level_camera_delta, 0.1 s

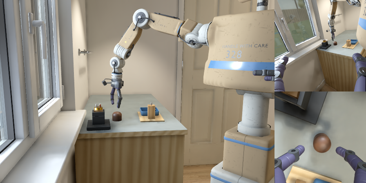R -124 287 1326, -6 100 4, -47 -6 88, 63, tips 0 -40 146, 0 40 146. L 381 67 708, -77 7 63, 63 18 75, 126, tips 0 75 146, 0 -74 147. Base. Camera 389, 0 16 99, 100 0 0

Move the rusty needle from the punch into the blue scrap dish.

R487462468508532519501t500500500i500500500 L500500500 B500500500
